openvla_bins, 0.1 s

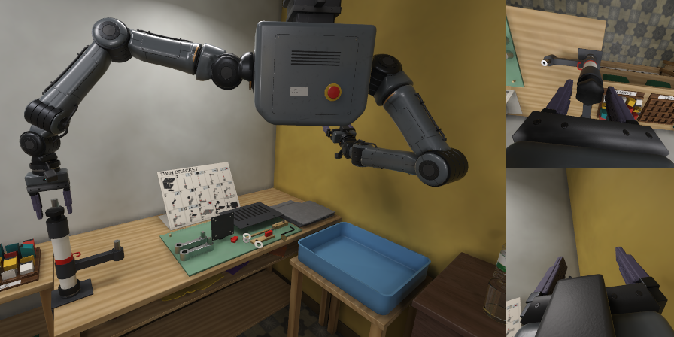R 389 -205 1209, -9 -62 78, 100 -6 7, 94. L -592 128 768, -2 96 27, -84 13 -53, 60. Base. Camera 1394, 2 -97 -26

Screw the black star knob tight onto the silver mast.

128 128 128 128 128 128 255 128 128 128 128 127 128 56 128 128 128
